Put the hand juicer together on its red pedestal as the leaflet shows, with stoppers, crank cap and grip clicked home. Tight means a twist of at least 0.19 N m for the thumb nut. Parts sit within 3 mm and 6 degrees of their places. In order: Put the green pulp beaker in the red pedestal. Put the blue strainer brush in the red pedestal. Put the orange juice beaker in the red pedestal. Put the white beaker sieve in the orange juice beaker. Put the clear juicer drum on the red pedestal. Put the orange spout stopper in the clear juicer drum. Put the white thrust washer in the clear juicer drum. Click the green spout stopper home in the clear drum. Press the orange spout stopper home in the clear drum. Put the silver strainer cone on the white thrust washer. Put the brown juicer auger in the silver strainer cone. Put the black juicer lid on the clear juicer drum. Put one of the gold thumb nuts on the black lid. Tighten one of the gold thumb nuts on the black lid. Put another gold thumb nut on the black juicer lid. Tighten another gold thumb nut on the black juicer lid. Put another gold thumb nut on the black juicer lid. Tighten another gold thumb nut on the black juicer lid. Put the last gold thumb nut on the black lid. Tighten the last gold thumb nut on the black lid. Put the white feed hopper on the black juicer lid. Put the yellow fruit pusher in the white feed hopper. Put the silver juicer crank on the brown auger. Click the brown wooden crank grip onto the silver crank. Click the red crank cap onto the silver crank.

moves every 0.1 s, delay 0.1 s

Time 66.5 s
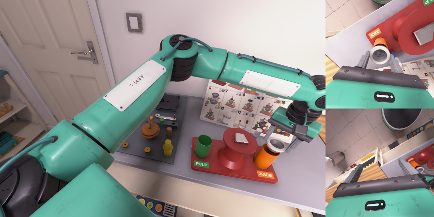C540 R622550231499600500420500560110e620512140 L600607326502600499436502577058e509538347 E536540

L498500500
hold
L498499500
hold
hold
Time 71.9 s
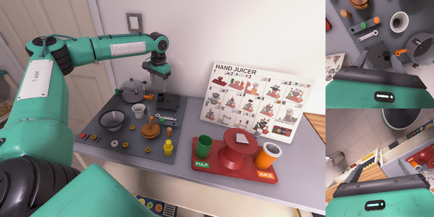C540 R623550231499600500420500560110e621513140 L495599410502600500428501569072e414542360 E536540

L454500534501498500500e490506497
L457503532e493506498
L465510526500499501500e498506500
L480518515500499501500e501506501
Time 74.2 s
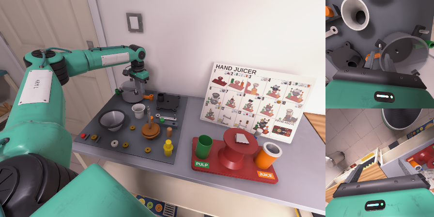C540 R623550231499600499420500560110e621513140 L470620431501600501426501567026e409552359 E536540

L500513499
L499507499
L499504499
L500501500
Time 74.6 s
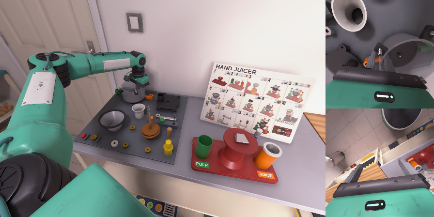C540 R623550231499600499420500560110e621513140 L470625431502600501426501567026e409553360 E536540

hold
L500499499
hold
L499499499501500500474
hold
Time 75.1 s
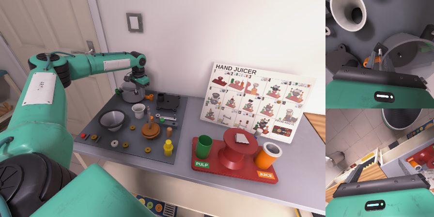C540 R623550231499600499420500560110e621513140 L470625431502600501426501567026e410553360 E536540

hold
hold
L500497499500500500500
L500488499e501495500
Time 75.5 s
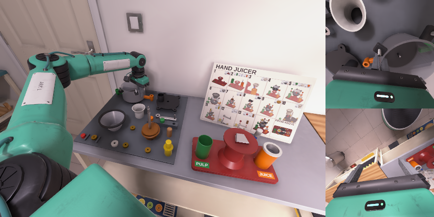C540 R623550231499600499420500560110e621513140 L470625431502600501425501567004e409553360 E536540

L500476499e500490499
L501460497e499485498
L505451492501499501500
L519456481
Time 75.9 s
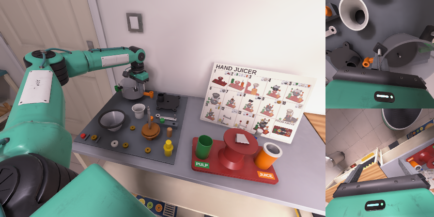C540 R623550231499600499420500560110e621513139 L470617430502600500425501567004e408550359 E536540

L533468470
L541479463500499500500
L543485460e510490503
L544487459e515488505
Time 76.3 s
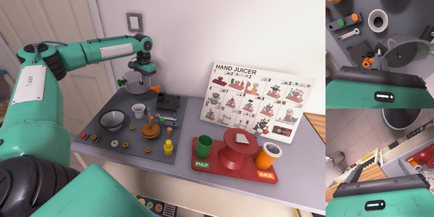C540 R623550231499600499420500560110e621513140 L484602416502600500424502565004e410544359 E536540

L545487458501499501500e518489506
L544488458e521490507
L544488459e524489507
L544488459500500500500e527488507
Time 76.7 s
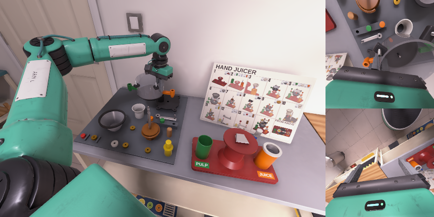C540 R623550231499600499420500560110e621513140 L501598400502600500423501564004e415541360 E536540

L544488458500499500500e531487507
L544487459501499501500e535487507
L544487459e538487506
L544488460501499500500e540485504
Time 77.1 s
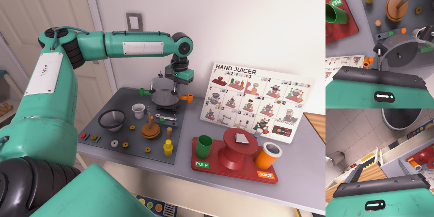C540 R623550231499600499420500560110e621513140 L523593380502600500422501563004e432534364 E536540

L544488459e542486503
L543488460e544487501
L543488460500499501500e547488499
L542487460e548487496
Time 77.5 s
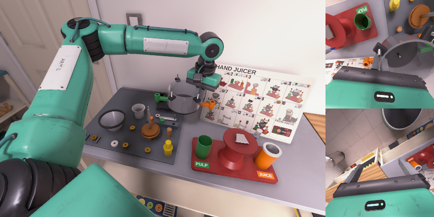C540 R623550231499600499420500560110e621513140 L540589364502600500421502562004e445530364 E536540

L543488460e549487493
L543488460501499500500e549488490
L542488460e549489488
L542488460e549490485
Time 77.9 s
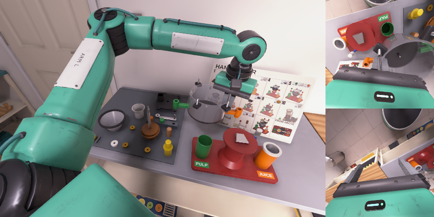C540 R623550231499600499420500560110e620512140 L561584343501600499420502560004e471523360 E536540

L542488461500499500500e549492482
L540489462e548493480
L536492465e543495480
L523504477501500500500
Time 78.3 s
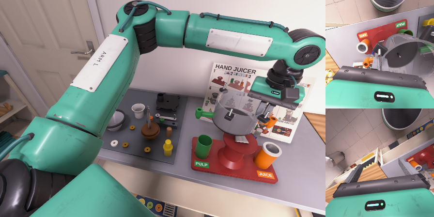C540 R622550231499600500420500560110e620513140 L580580326501600499419502559004e491520351 E536540

L510516490
L501517498
L498512500
L498506500
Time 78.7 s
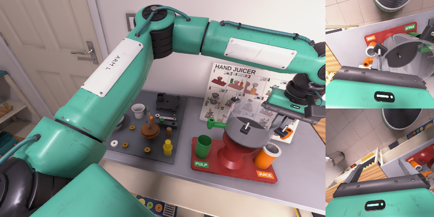C540 R622550231499600499420500560110e620512140 L585587321502600499419502559004e495524351 E536540

L498502499
L498500500
L498499500501500501500
hold
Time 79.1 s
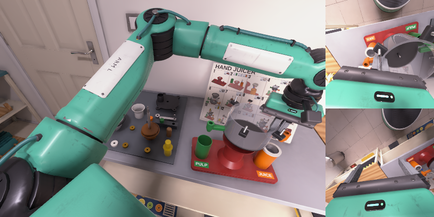C540 R622550231499600500420500560110e620513140 L585589321502600499419502559004e495524351 E536540

L498497500
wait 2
L497498500
L496498501
hold
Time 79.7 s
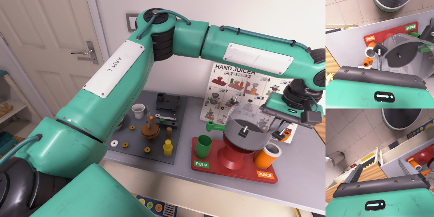C540 R622550231499600500420500560110e620513140 L584589322502600499419502559004e495524351 E536540

L498497500501500501500
hold
hold
hold
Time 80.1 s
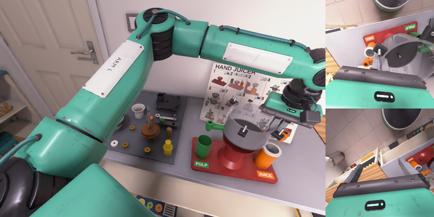C540 R622550231499600500420500560110e620513140 L584588322501600499419501559004e495524351 E536540

hold
hold
L498502500501499501500
L498505501501498501500
L499507500
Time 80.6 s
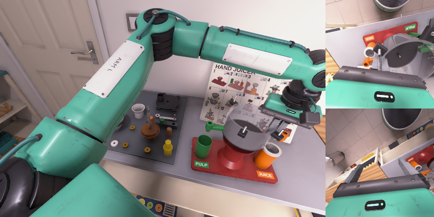C540 R622550231499600500420500560110e620513140 L584590322501600500419501558004e495524351 E536540

L499506500
L498506500e501502500
L498506500e500501500
Le502501499
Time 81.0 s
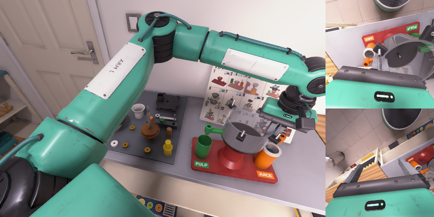C540 R622550231499600500420500560110e620513140 L584594322501600500418501558004e496526352 E536540

hold
hold
L498501500500500499538
hold
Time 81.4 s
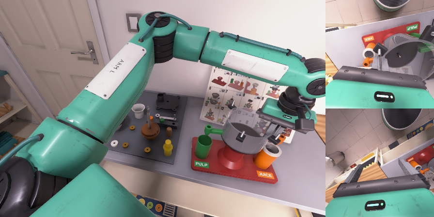C540 R622550231499600500420500560110e620513140 L584594322502600500418502558009e495526352 E536540

hold
hold
hold
hold
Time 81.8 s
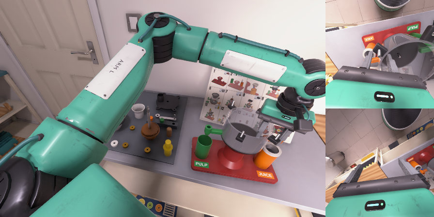C540 R622550231499600500420500560110e620513140 L584594322502600500418502558042e495526352 E536540

L498493500
L498483500
L498469500
L497455501e496480493
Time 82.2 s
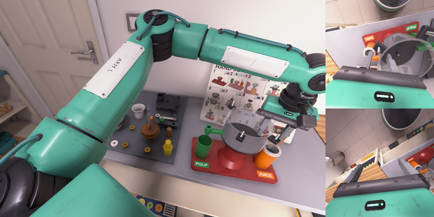C540 R622550231499600500420500560110e620513140 L584589322502600500418502558042e495525352 E536540

L488452506e487478496
L475457514e474482503
L462474523e463491511
L453494529e455501517
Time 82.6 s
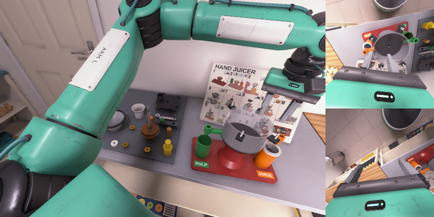C540 R622550231499600500420500560110e620512141 L577571327502600500418502558042e488516351 E536540

L449510531500499501500e451509519
L450516530e452512517
L450517530e450514514
L450517530e449516511
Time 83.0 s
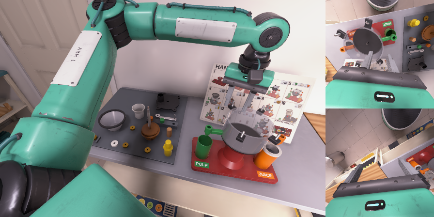C540 R623550231499600500420500560110e620513140 L553576342502600500418501557042e460520360 E536540

L450516529e450517508
L450516529e450517505
L450517530e451518502
L450517530e452519499
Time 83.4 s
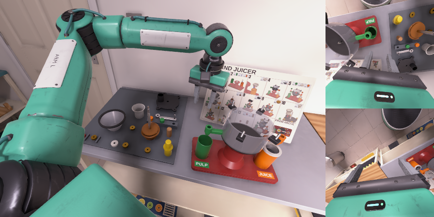C540 R623550231499600500420500560110e621513140 L531584356502600500418501557042e437528363 E536540

L451516530e453519496
L451516530500500500500e454519493
L450517530e456519490
L451516529e458518488
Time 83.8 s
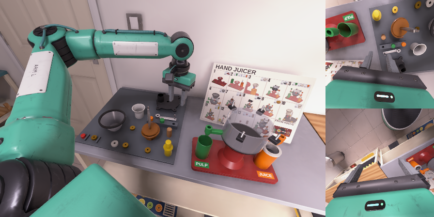C540 R623550231499600500420500560110e621513140 L513591369502600500418502557042e421535361 E536540

L452520528e464520488
L455526527e468520488
L462534522e476519490
L472542517e483517493
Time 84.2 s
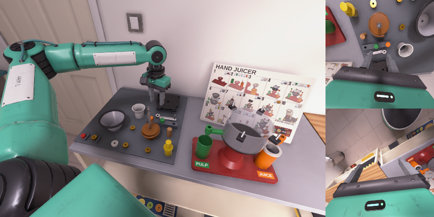C540 R623550231499600500420500560110e621513140 L493601382502600500418501557042e404543356 E536540

L482542511
L491535505
L497526500
L500516499
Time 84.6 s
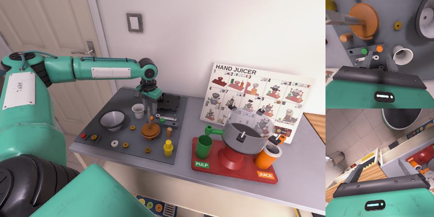C540 R623550231499600499420500560110e621513140 L486619386502600500418501557042e399550354 E536540

L500509499
L500505499
L500502499
hold
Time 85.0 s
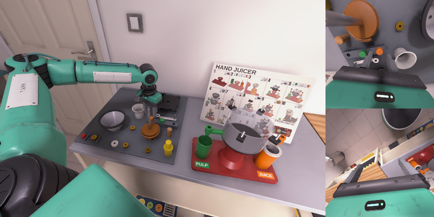C540 R623550231499600499420500560110e621513140 L486623386502600501418501557042e399552354 E536540

hold
hold
hold
L500499499
L501500499
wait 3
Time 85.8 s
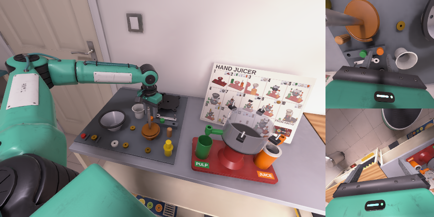C540 R623550231499600499420500560110e621513140 L487624386502600501418501557042e399552354 E536540

L500507499
L500514500
L499515500499499500500
L499511499
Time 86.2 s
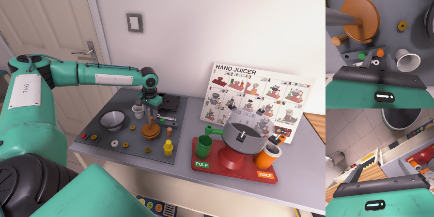C540 R623550231499600499420500560110e621513140 L487628387502600500417501556042e400553355 E536540

L499507499500500500500
L499504499
hold
L500500499
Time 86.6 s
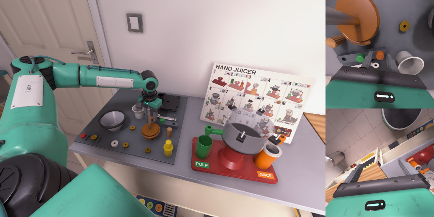C540 R623550231499600499420500560110e621513140 L487631386502600500417501556042e400554355 E536540

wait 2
L500499500500500500472
hold
L499499499
hold
